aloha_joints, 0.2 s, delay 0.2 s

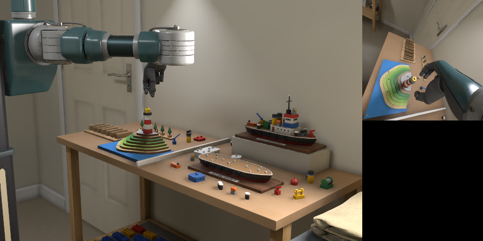R joints 89 66 -88 118 95 -53 -6, 475 -128 1033, -1 3 -100, 55 84 2, 45, tips 15 17 124, 24 77 125, 6 77 125, -10 41 66, -21 39 60. Torso joints 722. Base. Camera -706 -1248 1279, 75 62 -21, 64 -77 0
[1.552, 1.151, -1.536, 2.061, 1.658, -0.929, -0.104, 0.46, 0.015, 0.017, 0.124, 0.024, 0.077, 0.125, 0.006, 0.077, 0.125, -0.010, 0.041, 0.066, -0.021, 0.039, 0.060, 0.722, 0.000, 0.000, 0.000]

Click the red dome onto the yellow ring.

[1.552, 1.149, -1.536, 2.060, 1.657, -0.930, -0.103, 0.47, 0.015, 0.017, 0.124, 0.024, 0.077, 0.125, 0.006, 0.077, 0.125, -0.010, 0.041, 0.066, -0.021, 0.039, 0.060, 0.722, -0.025, -0.081, 0.103]
